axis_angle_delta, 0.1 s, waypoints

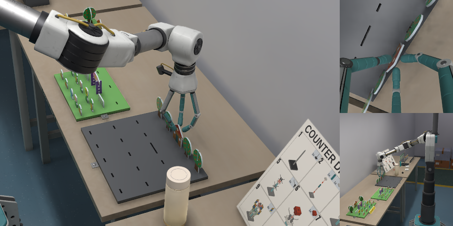R 648 -328 62, 0 0 -100, 99 -10 0, 19, tips 0 -16 199, 14 8 199, -14 8 199. Base. Camera -99 -1442 1124, 43 67 -60, 86 -50 5

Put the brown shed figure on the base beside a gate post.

position: 0.0 0.1 -0.3; rotation: -0.49 -0.87 0.07 0.2; gripper: 1.8; thumb: 0.0 -0.1 0.0; index: 0.0 0.0 0.0; middle: 0.0 0.0 0.1
base: 0.0 0.0 0.0
